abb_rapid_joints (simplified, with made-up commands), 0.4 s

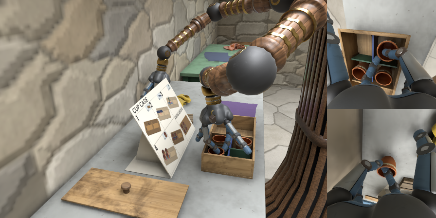R joints 50 84 -119 91 86 -45 -101, 727 -279 57, 16 22 -96, -80 61 0, 0, tips 0 -7 179, 116 0 177, -1 9 180, -116 0 177. L joints 60 75 -125 133 63 -90 -59, 366 267 72, -18 21 -96, 77 64 0, 13, tips 0 16 179, 146 0 158, 0 -17 180, -146 0 158. Torso joints 427. Base. Camera 420 1217 624, 16 -91 -38, -99 -16 -3
T_ROB_R: MoveAbsJ [50.4,83.8,-119.2,90.6,86.1,-45.5,-101.1], v10, fine, tool0;
T_ROB_R: g_MoveTo 0.0;
T_ROB_R: Set_thumb [0.0,-7.2,178.8];
T_ROB_R: Set_index [115.8,0.1,177.2];
T_ROB_R: Set_middle [-0.5,9.3,179.6];
T_ROB_R: Set_ring [-115.7,-0.1,176.9];
T_ROB_L: MoveAbsJ [60.0,75.2,-125.4,132.6,62.5,-89.8,-59.2], v10, fine, tool0;
T_ROB_L: g_MoveTo 13.2;
T_ROB_L: Set_thumb [0.0,16.2,178.9];
T_ROB_L: Set_index [145.9,0.0,157.7];
T_ROB_L: Set_middle [-0.1,-16.6,179.5];
T_ROB_L: Set_ring [-145.9,0.0,157.7];
Set_torso [427.3];
Set_base [0.0,0.0,0.0];

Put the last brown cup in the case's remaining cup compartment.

T_ROB_R: MoveAbsJ [51.7,86.3,-117.1,93.7,87.1,-47.7,-100.2], v100, fine, tool0;
T_ROB_R: Set_thumb [0.0,18.4,161.0];
T_ROB_R: Set_index [116.4,0.1,176.8];
T_ROB_R: Set_middle [1.2,-28.6,150.5];
T_ROB_R: Set_ring [-116.3,-0.1,176.2];
T_ROB_L: MoveAbsJ [62.1,78.4,-122.5,135.4,65.3,-90.3,-60.9], v100, fine, tool0;
T_ROB_L: g_MoveTo 12.6;
T_ROB_L: Set_thumb [0.0,17.0,178.1];
T_ROB_L: Set_index [145.4,0.0,158.2];
T_ROB_L: Set_middle [-0.1,-15.8,179.2];
T_ROB_L: Set_ring [-145.4,0.0,158.2];
